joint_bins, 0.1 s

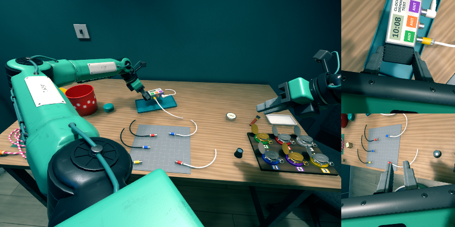R joints 73 -7 -49 83 -101 88 19, 527 241 297, -12 66 -74, 84 -33 -43, 18. L joints 68 102 -86 77 -62 52 -42, 421 813 79, 47 -6 -88, -12 -99 0, 51. Torso joints 558. Camera 102 76 580, 43 65 -63, 83 -55 0

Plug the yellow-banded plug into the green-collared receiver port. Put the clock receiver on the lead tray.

128 128 128 128 128 128 128 43 127 127 127 127 129 126 127 84 128
